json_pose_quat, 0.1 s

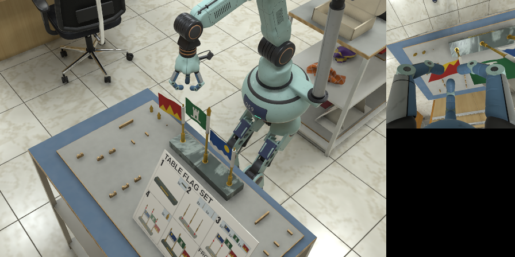R 449 -17 1126, 3 3 -100, 69 72 5, 28, tips 0 -22 132, 19 11 133, -19 11 133. Base. Camera 1191 853 2137, -45 -51 -73, -76 65 2
{"arm": {"position": [0.449, -0.017, 1.126], "rotation": [0.009, 0.371, 0.928, 0.021], "gripper": 0.028, "thumb": [0.000, -0.022, 0.132], "index": [0.019, 0.011, 0.133], "middle": [-0.019, 0.011, 0.133]}, "base": [0.000, 0.000, 0.000]}

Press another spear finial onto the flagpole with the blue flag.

{"arm": {"position": [0.439, -0.064, 1.089], "rotation": [0.017, 0.402, 0.915, 0.015], "thumb": [0.000, -0.021, 0.132]}}
